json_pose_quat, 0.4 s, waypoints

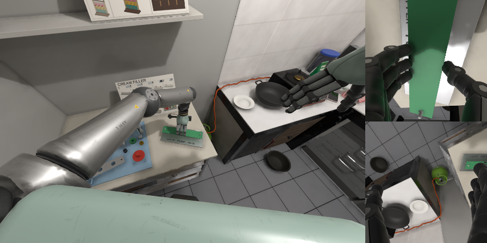R 409 -344 1360, 0 0 -100, 0 100 0, 126, tips 0 -75 145, 23 74 147, 0 74 147, -23 74 147. L 578 54 896, -23 2 -97, 97 -8 -24, 42, tips 0 32 145, 23 -28 147, 0 -28 147, -23 -28 147. Base. Camera 129 5 1607, 60 6 -80, 10 -99 0
{"right": {"position": [0.409, -0.344, 1.360], "rotation": [0.001, 0.000, -1.000, -0.001], "gripper": 0.126, "thumb": [0.000, -0.075, 0.145], "index": [0.023, 0.074, 0.147], "middle": [0.000, 0.074, 0.147], "ring": [-0.023, 0.074, 0.147]}, "left": {"position": [0.578, 0.054, 0.896], "rotation": [0.086, -0.729, -0.674, 0.081], "gripper": 0.042, "thumb": [0.000, 0.032, 0.145], "index": [0.023, -0.028, 0.147], "middle": [0.000, -0.028, 0.147], "ring": [-0.023, -0.028, 0.147]}, "base": [0.000, 0.000, 0.000]}

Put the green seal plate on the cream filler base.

{"left": {"position": [0.578, 0.054, 0.892], "rotation": [0.088, -0.729, -0.674, 0.081], "gripper": 0.028, "thumb": [0.000, 0.018, 0.141], "index": [0.023, -0.020, 0.145], "middle": [0.000, -0.020, 0.145], "ring": [-0.023, -0.020, 0.145]}}
